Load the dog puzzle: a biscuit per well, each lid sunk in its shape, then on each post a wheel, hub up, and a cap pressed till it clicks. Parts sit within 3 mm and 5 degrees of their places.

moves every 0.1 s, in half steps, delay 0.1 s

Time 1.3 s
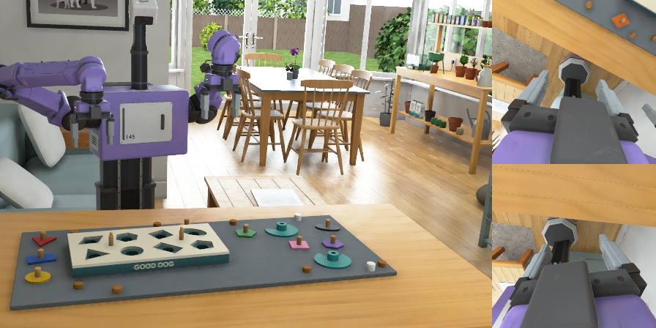C516 R391616691500600500412500452094e313575718 L486593708500600500413500452094e485548791

hold
R500494500 L500494500
R500480500e500482500 L500480500e500482500
R500462500e500462500 L500462500e500464500
R500444500e500446500 L500444500e500448500
R499438502e502440501 L499438502e498442499
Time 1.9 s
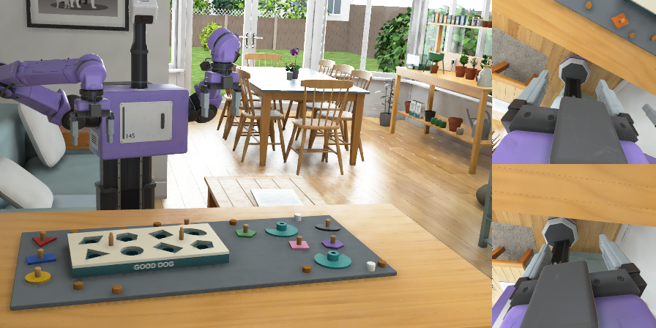C516 R391612690500600501412501452094e313570718 L486589708500600500412500452094e485544791

R499440502e500442500 L499440502e500442500
R500452500e498450499 L500454500e502446501
L500472500
hold
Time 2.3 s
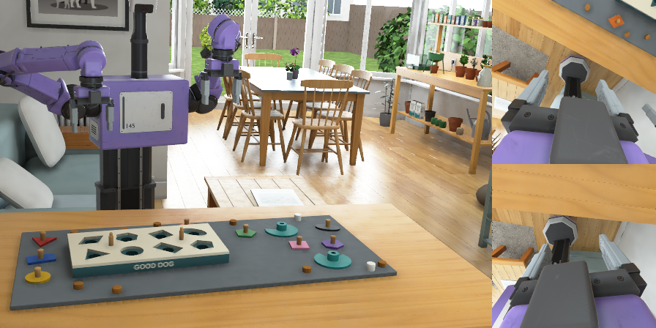C516 R391603691500600500412500452094e313562718 L485580708500600500413500452094e485535791

hold
hold
hold
hold
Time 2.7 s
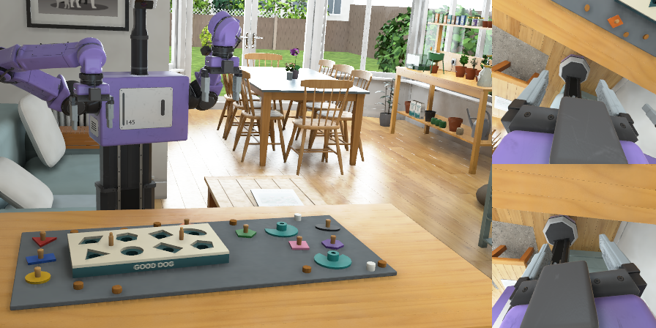C516 R391603690500600500412500452094e313561718 L486579708500600500413500452094e485534791

B501500504
L500500500 B502500515
B504500532
R504500500 L506502500 B507500548
R508500501 B509500560
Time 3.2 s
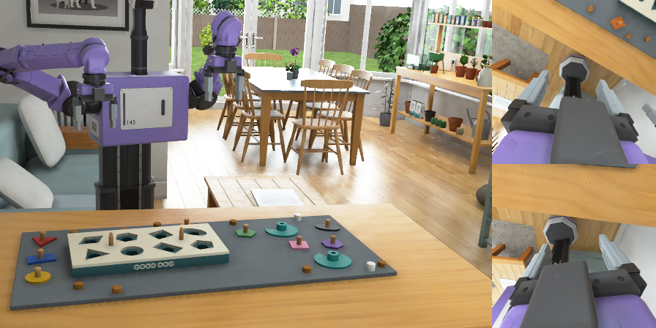C516 R398603689501600500415501447094e321561710 L491579712500600500415500447094e487534796

B510501570
L505500503 B511501576
B512501578
R501498503 B511501575
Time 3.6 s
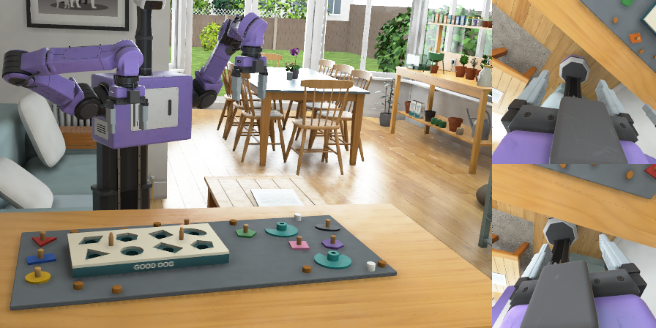C516 R422603688500600501425500433094e340561697 L510580726500600500426500433094e490534807

B510501571
B509501562
B507500550
R497500500 B505500535
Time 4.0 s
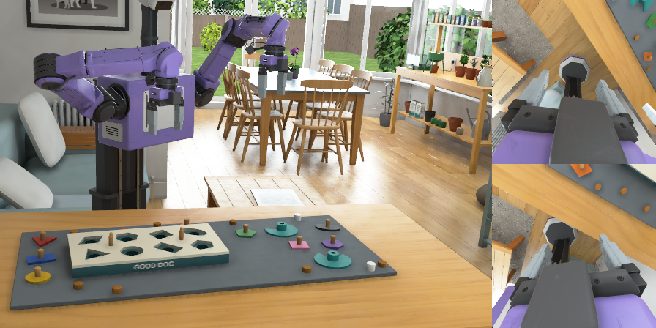C516 R449603691500600501440500420094e366561684 L527580746500600500440500420094e492534822

L494498497 B503500519
R493500498 B505500508
R495500497 L495500494 B512500505
R497500497 B525500510
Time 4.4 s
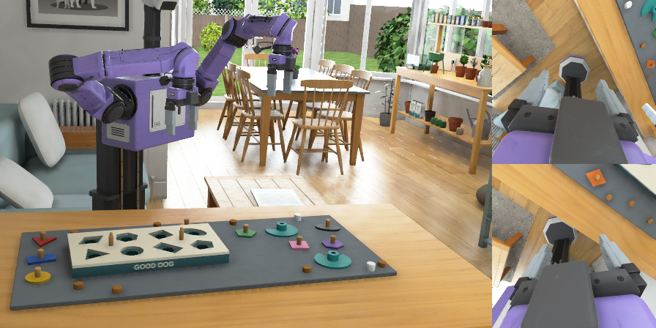C516 R458602693500600500446500416094e378561679 L532579753500600500446500416094e493534826

B538501517
B549501522
L514506498 B558501526
R507502499 B565502528
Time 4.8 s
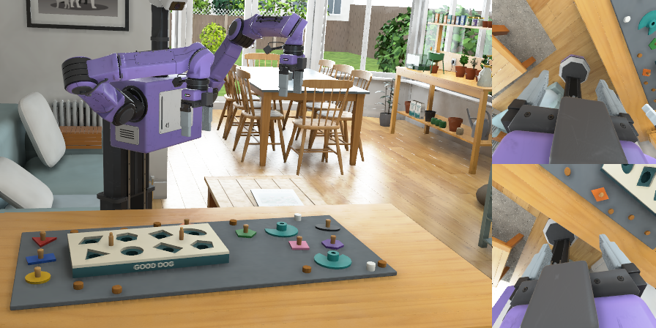C516 R477602687500600500450500413094e400561668 L548579751500600500450500413094e508534821

B569502532
B569502531
B568502529
B564502529
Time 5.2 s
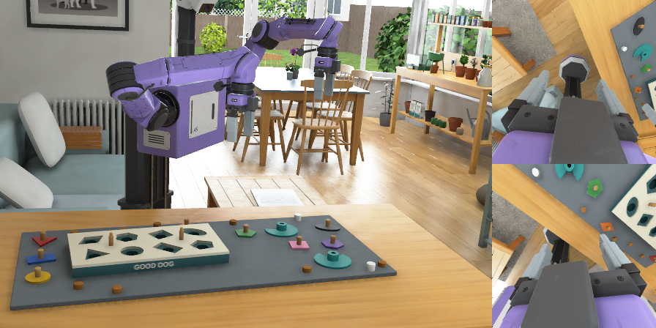C516 R506603680500600501457500410094e427561657 L573579749500600500457500410094e524534817

L499500503 B557501525
B547501521
B536501516
R489496502 L489494502 B523501511
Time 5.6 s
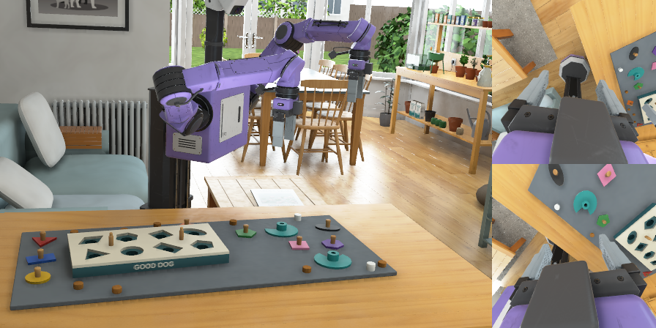C516 R536603676499600501463500407094e458561647 L598580749500600500463500407094e543534813

B510500504
hold
L491496500
hold
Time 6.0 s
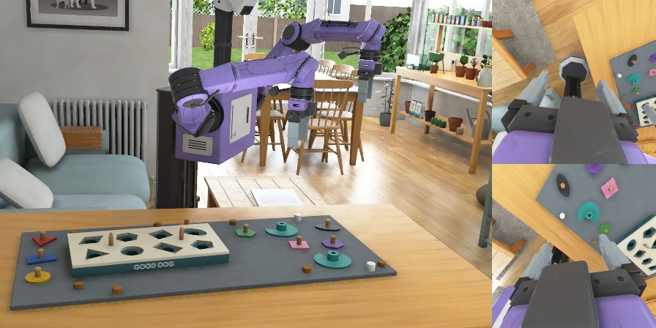C516 R543603675500600501465500406094e466561645 L603580750500600500465500406094e548534813

hold
hold
hold
hold
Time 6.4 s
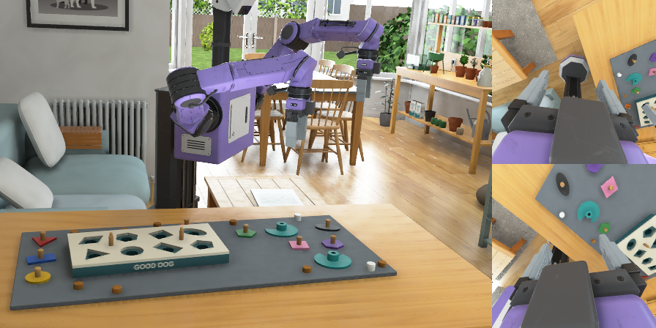C516 R543603675500600500465500406094e466561645 L603580750500600500465500406094e548534813

hold
hold
hold
hold
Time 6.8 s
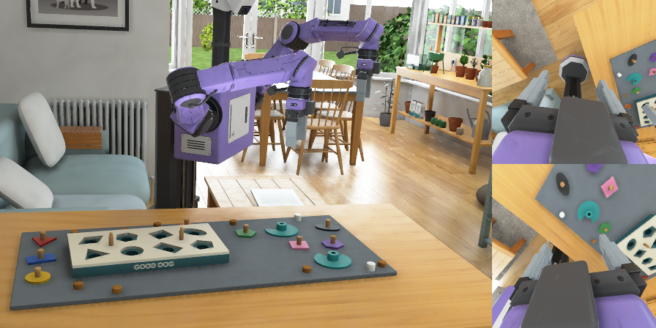C516 R542602675500600500465500406094e466561645 L602579750500600500465500406094e548534813

E492502
E471509
E438520
E403532
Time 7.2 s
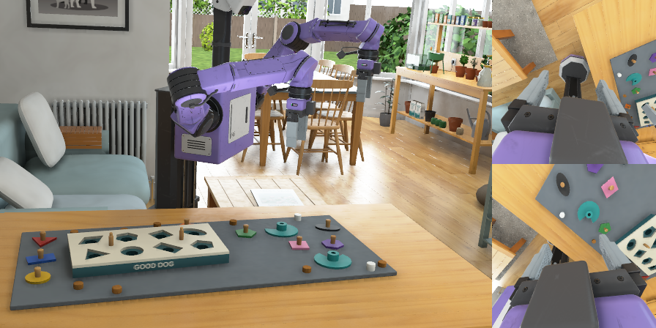C516 R543603675500600501465500406094e466561645 L603580750500600500465500406094e548534813

E374541
E358546
E356546
E370542
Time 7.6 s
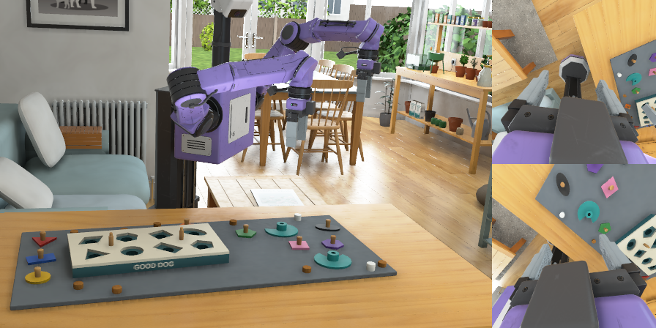C516 R543603675500600501465500406094e466561645 L603580750500600500465500406094e548534813

E397533
E434521
hold
hold
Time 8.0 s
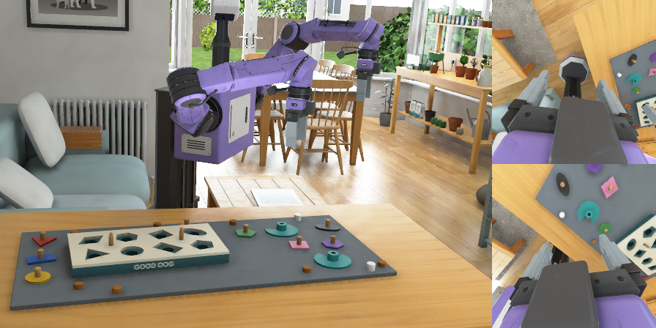C516 R543603675500600500465500406094e466561645 L603579750500600500465500406094e548534813

hold
hold
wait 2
R500508494500500500460
R501518484500500500460
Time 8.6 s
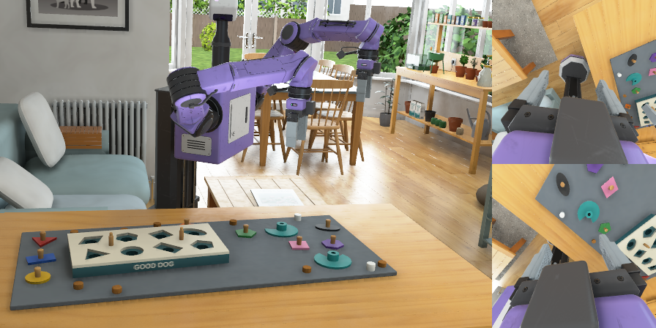C516 R543603675500600500465500406094e466561645 L603579750500600500465500406094e548534813

R502532468500500500460
R503542450500500500475
R505552430500502500500
R504558412
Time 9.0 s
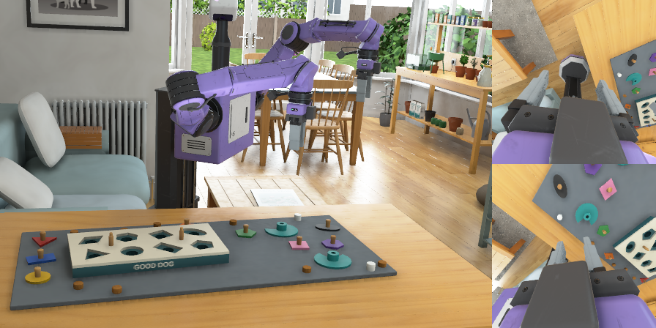C516 R543607670500600501465501406034e464566643 L603579750500600500465500406094e548534813

R505564392
R506568378
R507572370498502500500
R507574366e495548488
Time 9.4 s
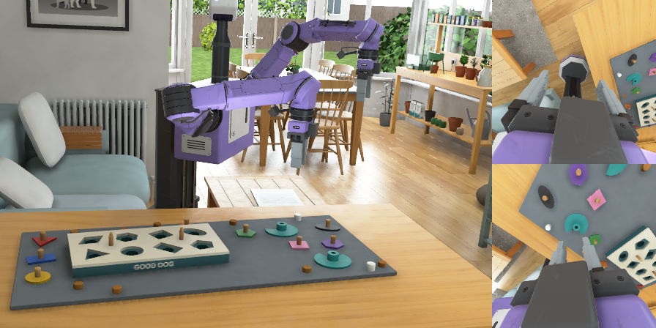C516 R544618653500600501465501406034e462574640 L603579750500600500465500406094e548534813

R507576366498502500500
R509576366498502500500
R509576366
R509576366498502500500
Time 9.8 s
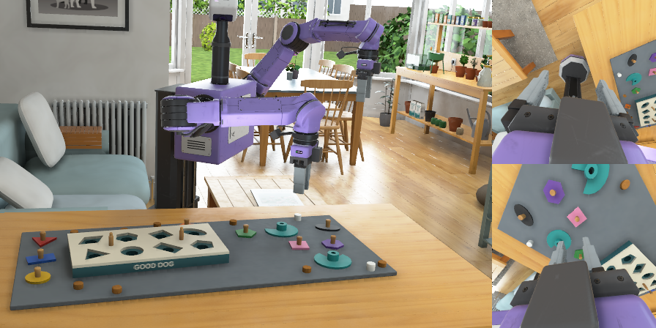C516 R545630632500600501464501407034e462579639 L603580750500600500465500406094e548535813

R507576366
R507574366
R508570378498502498500
R507564396
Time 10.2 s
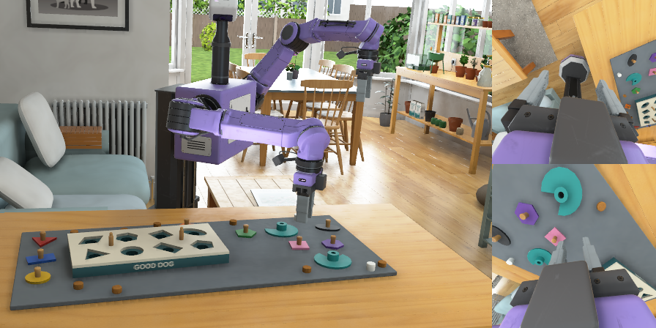C516 R546641614499600501463501407034e467580639 L603579750500600500465500406094e548535813

R507558420
R506552440496502498500
R505544460
R504536474e518518499
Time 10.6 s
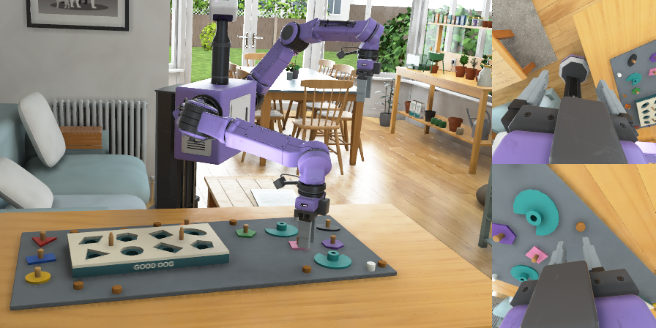C516 R547652598499600501462501408034e476582639 L603580750500600500465500406094e548535813

R503526488
R502518494
R500512498
hold
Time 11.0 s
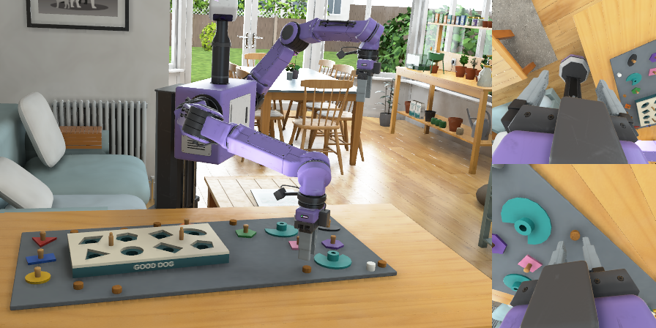C516 R547656595500600500462500408034e477584639 L603579750500600500465500406094e548535813

hold
hold
R502510498500500500495
R504522496
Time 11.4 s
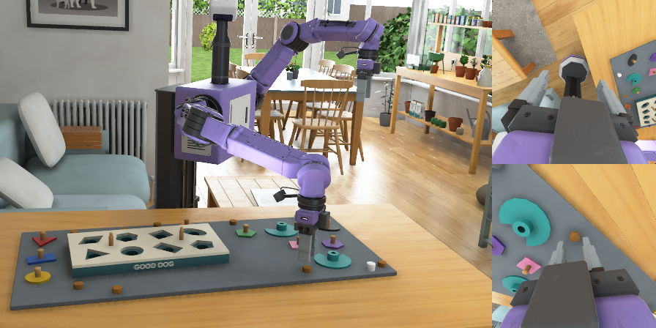C516 R547657595500600500461500408033e477585639 L603580750500600500465500406094e548535813

R504530496
R502532498
R502526500
R500520500500500500495
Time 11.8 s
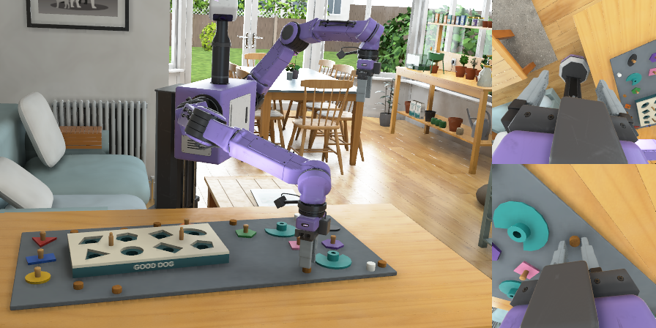C516 R548662595500600500461500408029e479586639 L603580750500600500465500406094e548535813

R500512500
R498506500500500500495
hold
R500502500500500500496
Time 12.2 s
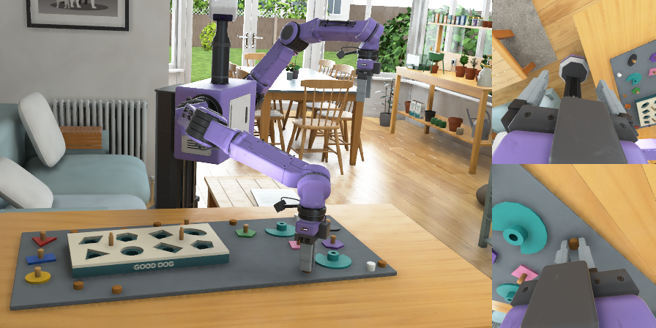C516 R548663595500600500461500408020e480586639 L603579750500600500465500406094e548535813

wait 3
R498500502
R492488501
R484470505
R469452508
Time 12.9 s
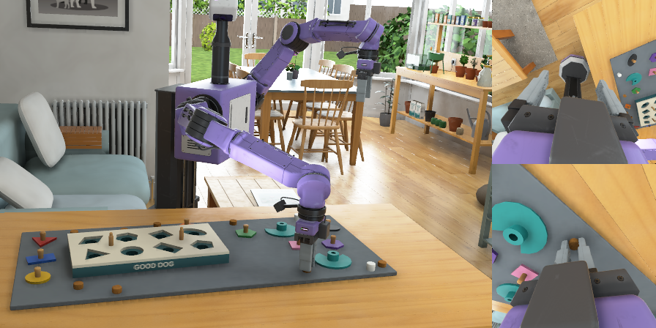C516 R548663595500600500461500408019e479586639 L603580750500600500465500406094e548535813

R453440511
R431440515
R413444518
R390454525
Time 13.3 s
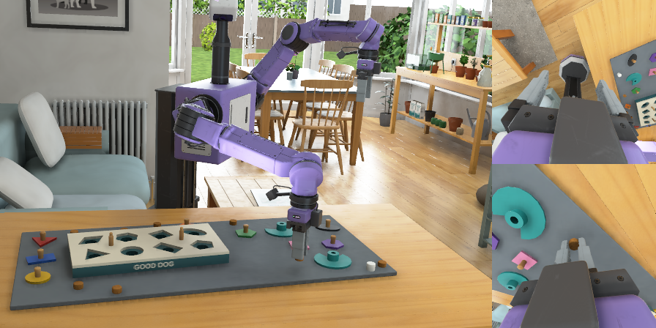C516 R540654597501600499461500408019e465585638 L603580750500600500465500406094e548535813

R372464527
R357474532
R351482532e367608541
R349490534
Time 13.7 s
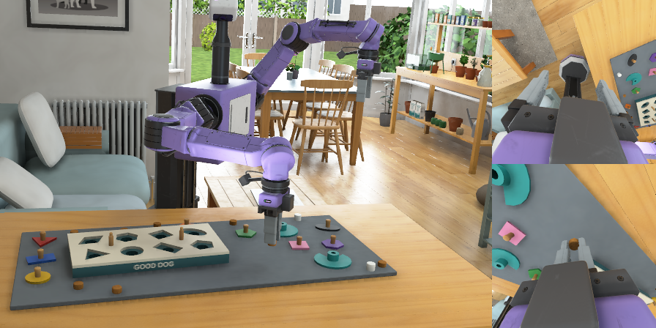C516 R520648601501600500462500408019e442599641 L603580750500600500465500406094e548535813

R349496532
R364500529500502504500
R380504524
R402508519
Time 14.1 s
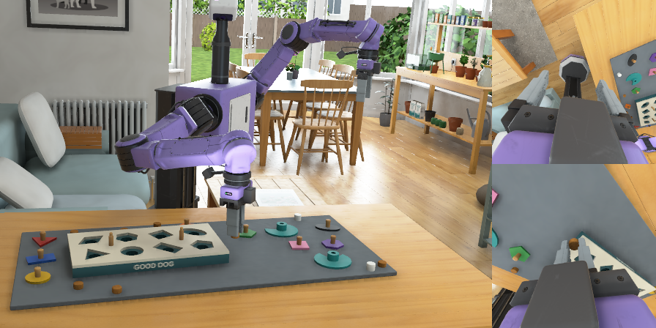C516 R497647606501600500462500408019e426612651 L603579750500600500465500406094e548534813

R421512517
R439514514e467528536
R455516511
R469518508
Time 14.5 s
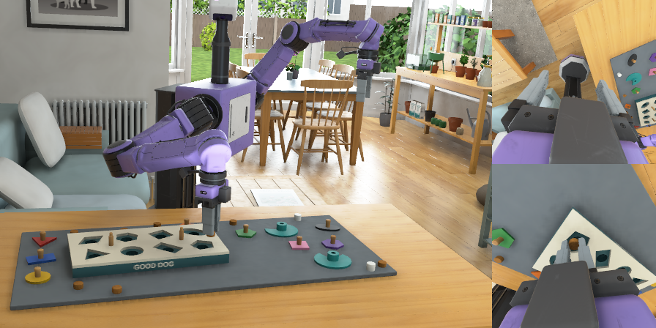C516 R486648609500600499461500408019e420616657 L603579750500600500465500406094e548534813

R482520505
R490520501
R494518500
R498512500
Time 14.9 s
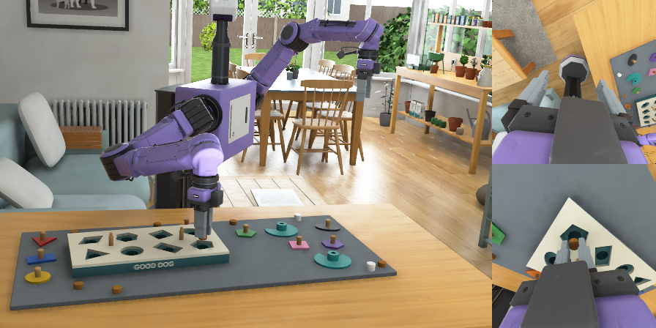C516 R482651610500600500461500408019e418619660 L603579750500600500465500406094e548535813

R500508500
hold
hold
hold
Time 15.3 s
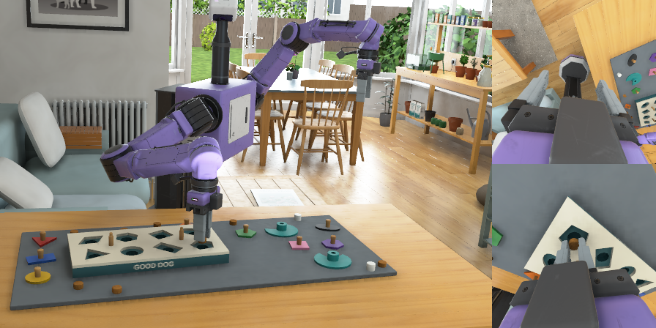C516 R481653610500600500461500408019e418620660 L603579750500600500465500406094e548535813

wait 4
R500510500
R502518498
R502524498
R502524498
R500520500
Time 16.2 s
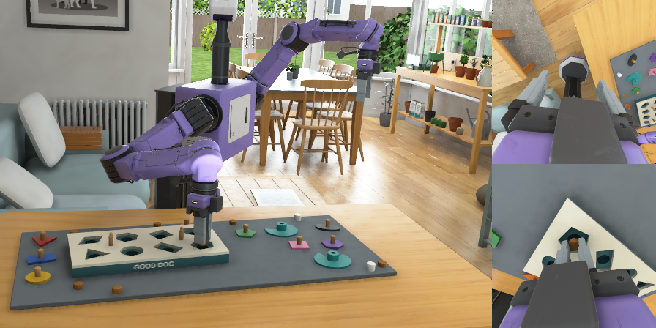C516 R482656609500600500461500408019e419621661 L603579750500600500465500406094e548535813

R500516500
hold
R500504500500500500510
R500500500500500500506
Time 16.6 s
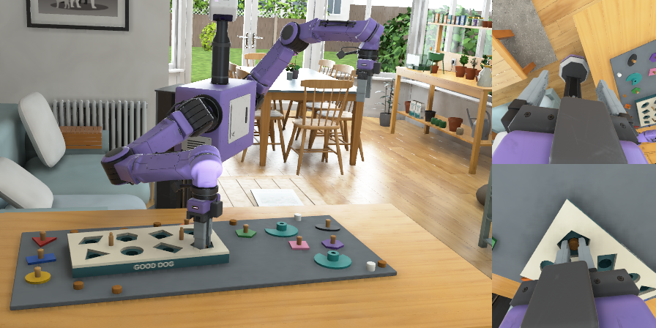C516 R482658609500600500461500408019e419622661 L603579750500600500465500406094e548535813

hold
hold
hold
R500490502e502502500
R500482502
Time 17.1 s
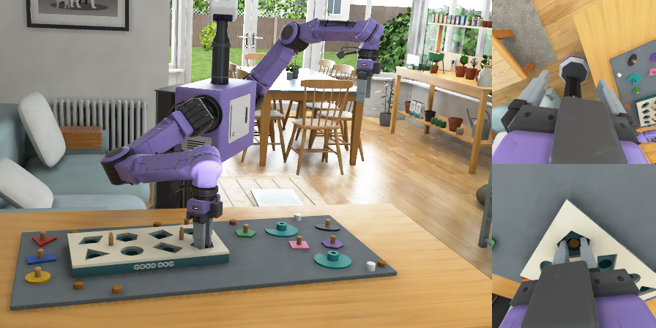C516 R482658609500600500461500408025e419622661 L603579750500600500465500406094e548535813

R500478502
R500482500
R500488500
R500494500
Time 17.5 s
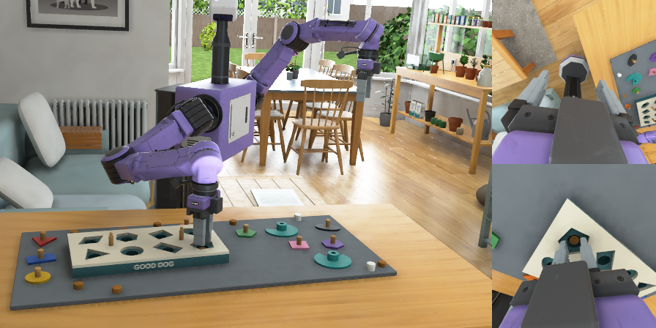C516 R482655609500600500461500408025e419621661 L603580750500600500465500406094e548534813

hold
hold
R500488500
R500480500
R500480500
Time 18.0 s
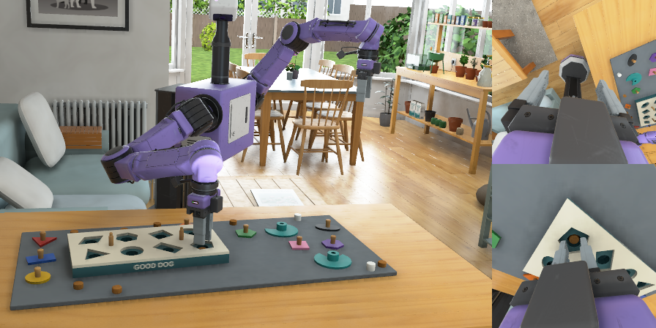C516 R482655609500600500461500408025e419621661 L603580750500600500465500406094e548534813

hold
hold
hold
hold
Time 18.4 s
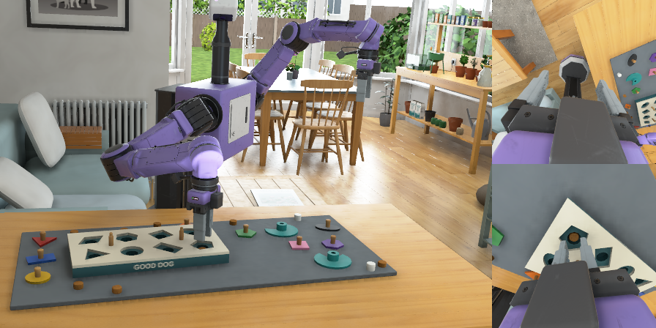C516 R482652609500600500461500408025e419619660 L603580750500600500465500406094e548534813

B500500504
B500500514
B500500530
R504498502 L502500504 B500500546
B500500560
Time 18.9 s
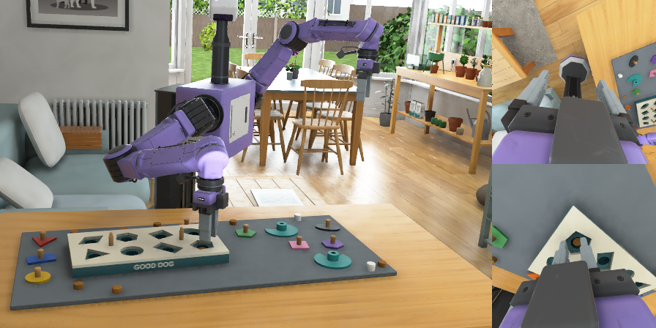C516 R490652610500600500466500406025e427619657 L603579757500600500470500404094e545534818

R505498505 L503500506 B500500569
R504498503 B500500575
L499500504 B500500578
B500500577
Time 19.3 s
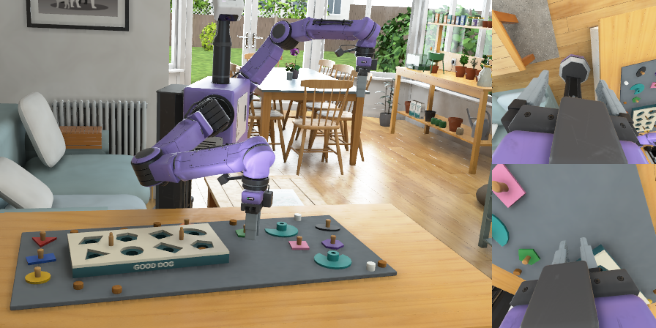C516 R518652616500600500482500402025e445619651 L605580780500600500487500401094e537534829

B500500571
B500500562
B500500550
L499500497 B500500536
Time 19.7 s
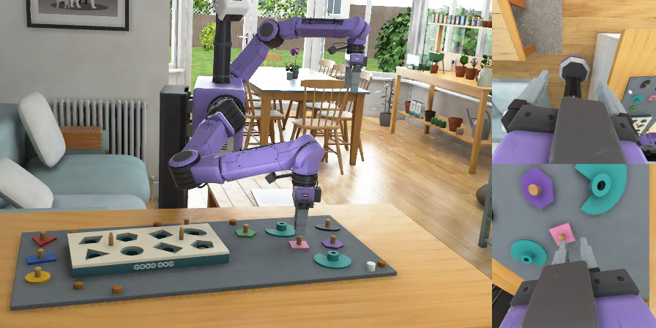C516 R551652630500600500504500400025e474619649 L600580809500600500509500400094e522534843

R497500498 L500500496 B500500519
hold
R495502497 L500498493
L500498496
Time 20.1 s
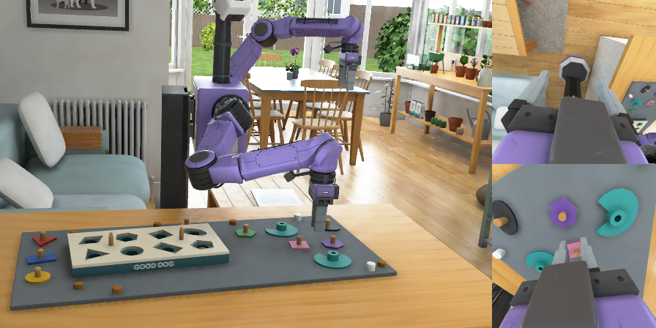C516 R558652634500600500509500400025e478619649 L598580816500600500514500401094e520534845

R498500499
hold
hold
L499500502
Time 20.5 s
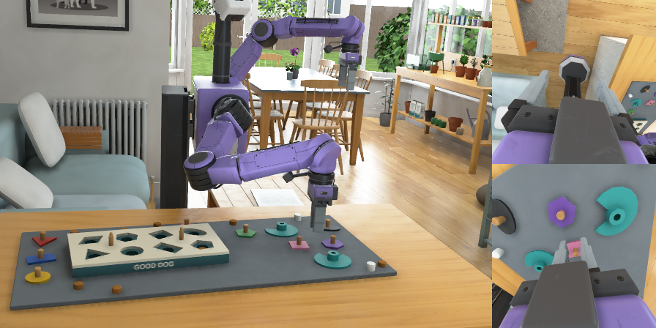C516 R557652634500600500509500400025e478619649 L598579815500600500513500401094e520535844

hold
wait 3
R507500497
R512500491500500500508
R526500485
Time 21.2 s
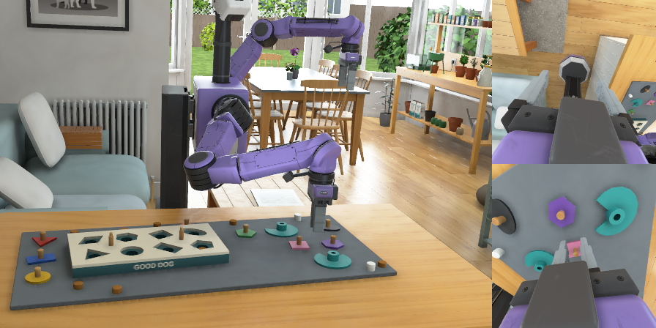C516 R558652634500600500509500400029e479619649 L598579815500600500513500401094e520534844

R538500477500502500500
R553500467
R568500460500504500500
R589500447
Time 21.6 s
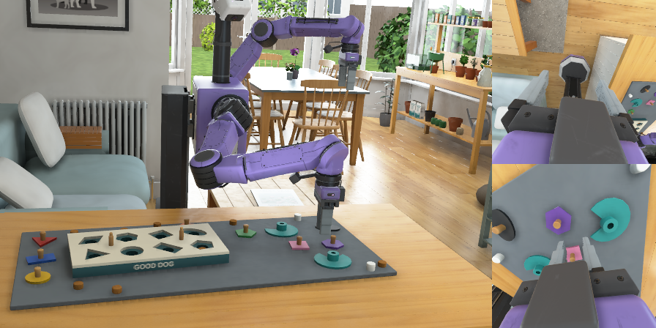C516 R564652630500600500508500400033e486616646 L598579815500600500513500401094e520534844

R607502437500504500500
R619504430
R620504428498504499500
R605502433498504496500
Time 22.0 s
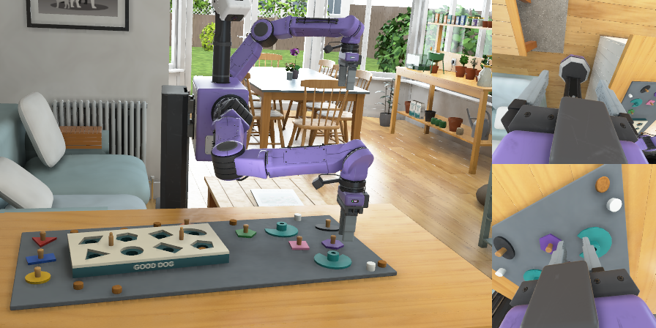C516 R580653620498600501506502400033e504603643 L598579815500600500513500401094e520534844

R587500443498504496500
R565500456498504496500
R549504467498504496500
R534508479498504496500
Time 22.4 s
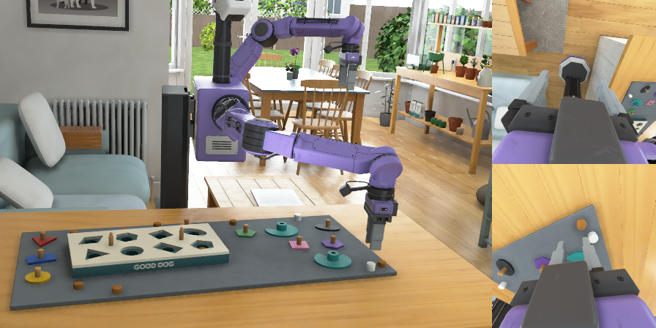C516 R593654612498600501504501400033e517591646 L598580815500600500513500401094e520534844

R523512486
R513514494
R507514497
hold
